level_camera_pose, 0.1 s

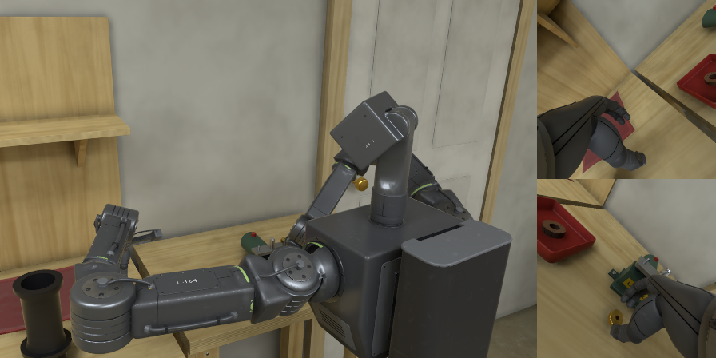R 54 738 1233, 0 100 0, -47 0 88, 36, tips 13 15 105, 20 63 105, 5 64 105, -8 34 55, -18 33 50. L -320 628 1042, 0 100 1, 46 0 -89, 54, tips 13 -6 105, 20 -73 106, 5 -73 106, -8 -34 56, -18 -33 50. Base. Camera 777, 1 35 94, 100 -3 0
R513685558500600500453500588036t500500500i500500500m500500500r500500500l500500500 L420657510500600501546500411054t500500500i500500500m500500500r500500500l500500500 B500500500

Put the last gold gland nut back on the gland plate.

Ri500501500l500499499 Li500501500m500501500r500500499
